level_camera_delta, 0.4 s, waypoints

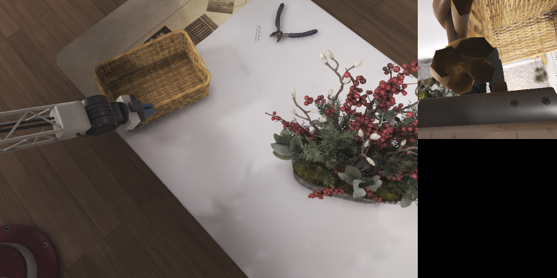R -250 999 453, 60 70 39, -43 -12 89, 8. Camera 1124, -5 94 33, 100 5 0

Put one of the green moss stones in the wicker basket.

R492500499499500500492
